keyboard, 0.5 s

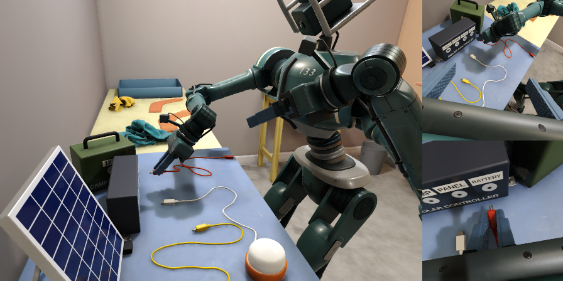R -149 417 776, -63 76 -14, -23 -1 97, 13. L 130 175 561, -56 55 62, 76 2 66, 110. Base. Camera 490, 1 38 92, 100 -2 0

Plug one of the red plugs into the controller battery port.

R> a17 w2 x13
